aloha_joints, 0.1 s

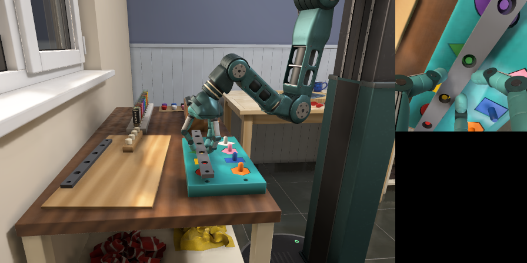R joints -19 2 126 -13 -87 -164, 418 87 868, 4 0 -100, -100 2 -4, 36, tips 0 -30 152, 21 12 151, -21 12 151. Torso joints 668. Base. Camera 517 827 1154, -10 -95 -31, -99 11 1
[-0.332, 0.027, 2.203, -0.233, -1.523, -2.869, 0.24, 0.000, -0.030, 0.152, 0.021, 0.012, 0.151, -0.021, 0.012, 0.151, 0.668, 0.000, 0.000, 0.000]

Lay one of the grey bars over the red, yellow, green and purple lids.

[-0.333, 0.010, 2.180, -0.235, -1.483, -2.859, 0.14, 0.000, -0.020, 0.149, 0.015, 0.009, 0.148, -0.015, 0.009, 0.148, 0.668, 0.000, 0.000, 0.000]
